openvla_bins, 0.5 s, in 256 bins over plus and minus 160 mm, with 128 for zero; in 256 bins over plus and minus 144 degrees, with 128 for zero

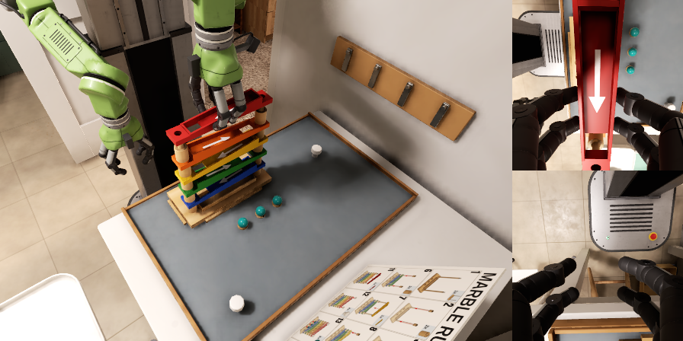R -328 -26 831, -11 59 80, 79 -44 43, 44, tips 18 -30 146, 18 30 147, -18 30 146, -18 -30 147. L -74 -110 618, -6 64 76, 61 63 -48, 31, tips 18 22 146, 18 -24 146, -18 -24 146, -18 23 146. Base. Camera 1446, 6 -65 -76

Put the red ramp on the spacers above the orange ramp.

128 128 128 128 128 128 88 128 128 128 128 128 128 128 128 128 128 128 128 128 130 131 128 128 128 32 128 128 128 128 128 128 128 128 128 128 128 128 128 128 128
